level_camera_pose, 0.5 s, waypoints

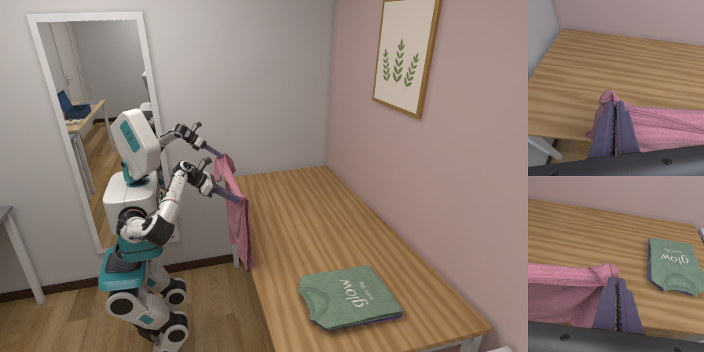R -139 696 1244, 75 63 19, 24 0 -97, 4. L -267 698 1760, 75 64 18, 38 -20 -90, 4. Base. Camera 1050, -1 43 90, 100 3 0
R465674561575563519524500403004 L433675690575564518538480410004 B500500500

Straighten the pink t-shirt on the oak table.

R465697561570569517523500403001 L434697691570570517541482410002
